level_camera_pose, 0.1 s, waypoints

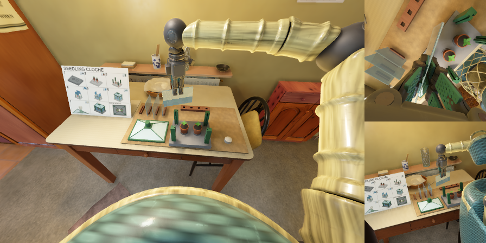R -22 324 521, 0 100 2, 26 2 -96, 3. Camera 1319, 0 72 70, 100 0 0
R494581380500600502526502404003

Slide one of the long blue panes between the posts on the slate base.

R512579373501600500494501400000
